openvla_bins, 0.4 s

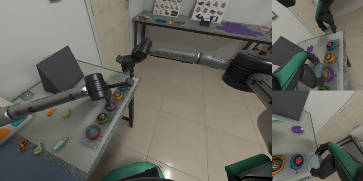R -47 -101 607, -3 65 76, -56 -64 53, 48, tips 15 13 125, 24 76 126, 6 76 125, -10 41 59, -22 41 53. L -137 39 505, -4 65 76, 32 73 -61, 48, tips 15 -15 124, 24 -78 126, 6 -77 125, -10 -42 59, -22 -41 53. Base. Head -14 42. Camera 488, 3 -65 -76

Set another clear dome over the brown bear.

128 128 128 128 128 128 88 128 128 128 128 128 128 128 128 128 128 128 128 128 128 128 130 143 141 128 128 128 88 128 128 128 128 128 128 128 128 128 128 128 128 128 128 128 128 128 128 128 128
